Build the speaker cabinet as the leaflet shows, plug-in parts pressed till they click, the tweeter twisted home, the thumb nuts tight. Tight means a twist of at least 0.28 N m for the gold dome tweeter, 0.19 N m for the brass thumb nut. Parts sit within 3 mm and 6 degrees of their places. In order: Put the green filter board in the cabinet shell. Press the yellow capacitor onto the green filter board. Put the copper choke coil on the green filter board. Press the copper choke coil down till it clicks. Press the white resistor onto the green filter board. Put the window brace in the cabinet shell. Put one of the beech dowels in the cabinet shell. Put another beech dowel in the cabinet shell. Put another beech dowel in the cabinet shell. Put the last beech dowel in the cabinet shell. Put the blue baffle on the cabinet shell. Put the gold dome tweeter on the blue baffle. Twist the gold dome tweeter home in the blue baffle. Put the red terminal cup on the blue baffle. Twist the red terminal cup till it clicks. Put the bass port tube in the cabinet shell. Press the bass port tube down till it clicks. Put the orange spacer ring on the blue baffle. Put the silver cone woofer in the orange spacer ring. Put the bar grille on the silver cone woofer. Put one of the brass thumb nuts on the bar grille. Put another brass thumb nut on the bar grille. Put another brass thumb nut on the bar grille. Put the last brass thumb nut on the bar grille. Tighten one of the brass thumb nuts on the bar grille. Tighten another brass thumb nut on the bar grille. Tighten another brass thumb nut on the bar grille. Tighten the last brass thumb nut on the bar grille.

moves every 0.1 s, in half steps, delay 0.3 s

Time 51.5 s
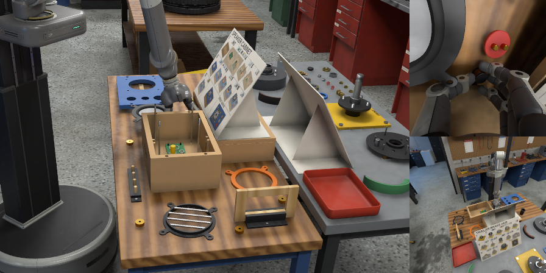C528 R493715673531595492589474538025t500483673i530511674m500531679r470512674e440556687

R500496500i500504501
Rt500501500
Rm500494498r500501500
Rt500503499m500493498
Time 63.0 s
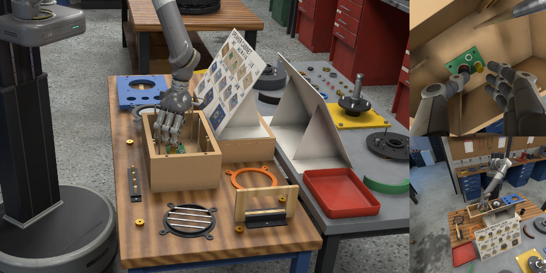C528 R482702628487597482466479408036t500469677i530529678m500529678r470529678e448574704

R499488498t500516496
R499494498t500516496
Rt500511497e502508508
hold
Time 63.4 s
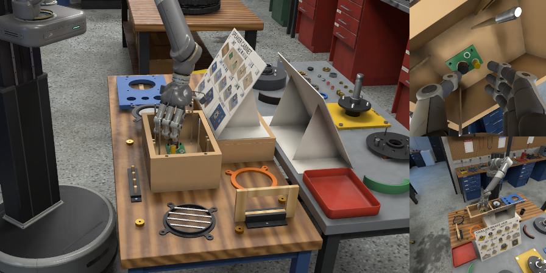C528 R482697628485597480466476409053t500452680i530529678m500529678r470529678e447571706

hold
hold
hold
R500488500
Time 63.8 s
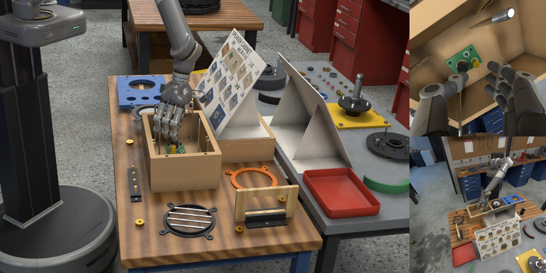C528 R482696628485597480465476409038t500467676i530529678m500529678r470529678e447572708

R500472500
R500448500
R500432500
R500430500
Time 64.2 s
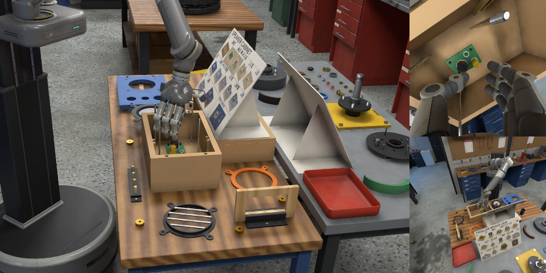C528 R482694628485597480466476409037t500468676i530529678m500529678r470529678e447571708

R500440500
R500458500
R500474500
hold
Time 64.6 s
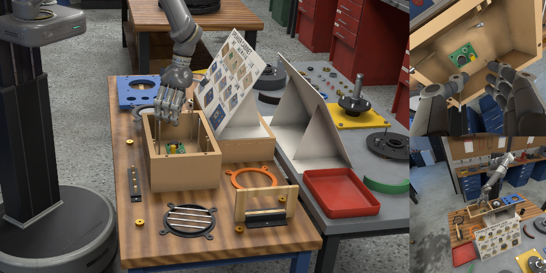C528 R482680628485597480465476409037t500468676i530529678m500529678r470529678e444562710

R500498500
hold
hold
Rt500497501i500505501m500503501r500505501
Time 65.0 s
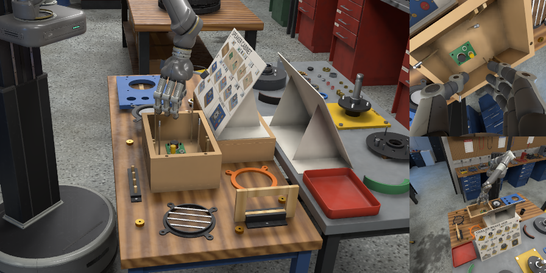C528 R482675628485597480465476409037t500468676i530529678m500529678r470529678e442558710

Rt500482505i500522503m500518504r500522503
Rt500460506i500554501m500540505r500554501
Rt500447500i500581485m500552500r500580485
Rt500457497i500573476m500545496r500572476
Rt500474495
Rt500484495i500519486
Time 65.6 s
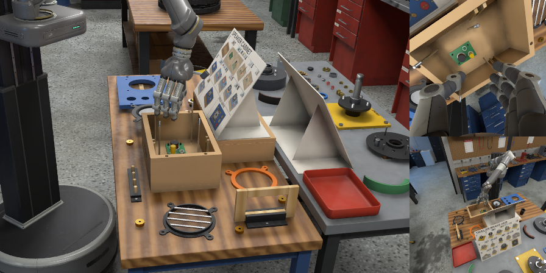C528 R482675628485597480465476409054t500461679i530541681m500538681r470541681e442558710

Rt500492497r500508494
hold
R502498506t500506499m500492500
R501498518499498498500t500511499m500489499
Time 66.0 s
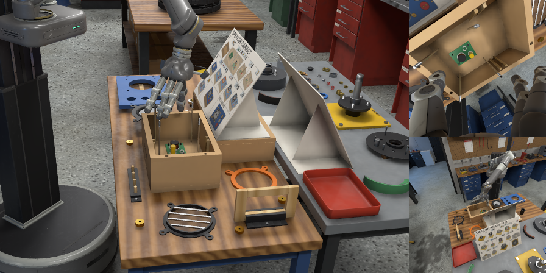C528 R482675628485597480465476409152t500413678i530622659m500589679r470621660e442558710

R504498541500494494500m500490499
R506498569502490491500t500509499m500490499
R508504589501488489500t500508500m500489500
R510514603503488489500t500507500m500488500
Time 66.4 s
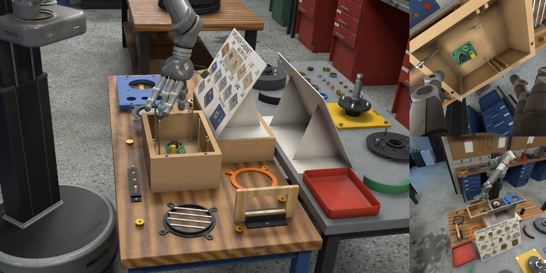C528 R483675629486597480466476409145t500415677i530624657m500583679r470625657e442558712

R512522607505486488500t500507500m500488500
R514524607504486486500t500506500m500488500
R512526607504486486500t500507500m500488500
R512524607505484488500t500507499m500488500
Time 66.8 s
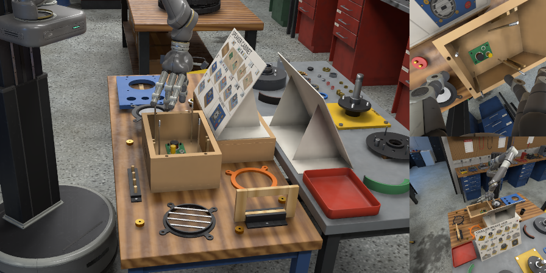C528 R485676648495598481472480406122t500425676i530624657m500570678r470625657e436550722

R512524607505484488500t500508499m500488500e478486536
R512524607505484488500t500509500m500488500
R512524607505484488500t500509500m500488500
R512526607506486486500t500510500m500488500
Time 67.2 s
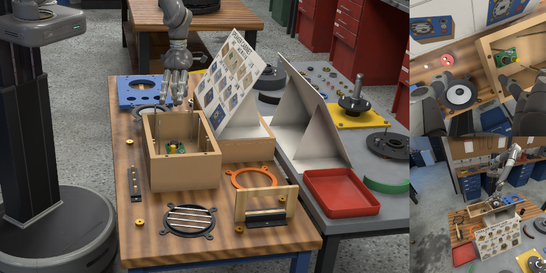C528 R487681669506598483480485403103t500431676i530624657m500557678r470625657e430545731

R511538597507486488500t500510500m500488500
R510556581505488490500t500510500m500488500
R509566556504490493500t500511500m500488500
R505564532t500512500m500488500
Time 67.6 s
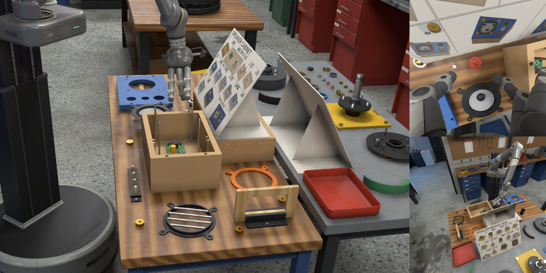C528 R491687696518598489492490401077t500441676i530624657m500541678r470625657e426543738

R502550512504498499500t500512500m500495500
R499532502t500512500m500495500
R501516498t500512500
R500508500t500512500
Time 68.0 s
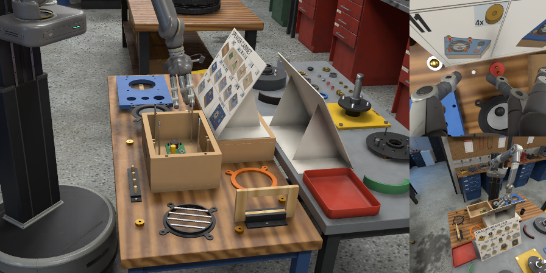C528 R493701710524597492499492400051t500453676i530624657m500527678r470625657e431548735

Rt500512500
R499500498t500509498i500499501m500485495r500498501
Rt500503500i500500499m500500499r500499500
Rt500508498i500499501m500490497r500499501
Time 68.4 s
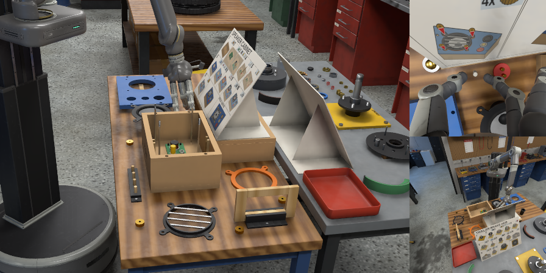C528 R492706710524597494499494400033t500466676i530624657m500523678r470625657e434551731

R500500500t500502500i500501499m500507502r500502499
hold
Rt500499501
hold
